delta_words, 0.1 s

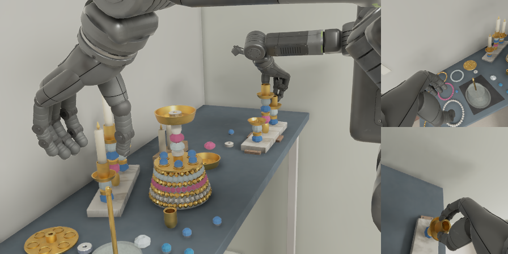R 262 405 1474, 0 100 0, 75 0 66, 21, tips 12 28 124, 24 62 125, 7 65 125, -10 43 56, -22 41 51. L -119 181 500, 8 98 18, 91 0 -41, 47, tips 15 -16 124, 21 -78 126, 4 -78 125, -12 -78 122, -27 -80 109. Base. Camera 518, -2 32 95, 100 5 0

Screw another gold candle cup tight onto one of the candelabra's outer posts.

R away 1 tipaway 0 close 15t504510498i499496499m500494498r499500500l501499501 L right 0 tipaway 0 open 1t500500500i500500500m500500500r500500500l500500500 B500500500
